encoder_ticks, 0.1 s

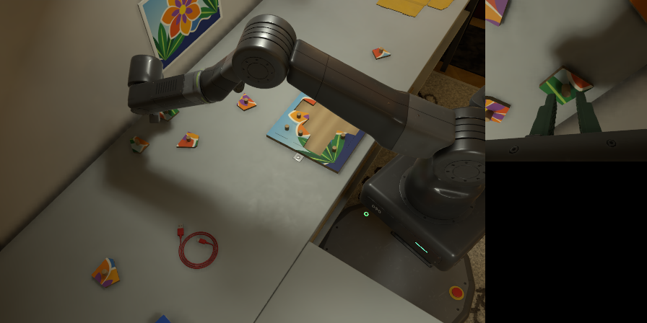R joints 56 73 41 -23 58 -104, 375 -695 39, -18 -31 -93, 86 -50 0, 24. Torso joints 468. Base. Camera 653 114 937, -30 -47 -83, -77 63 -8
2680,2884,2518,1790,2708,860,24,468,0,0,2048

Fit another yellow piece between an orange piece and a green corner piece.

2680,2895,2518,1787,2697,866,24,468,0,0,2048
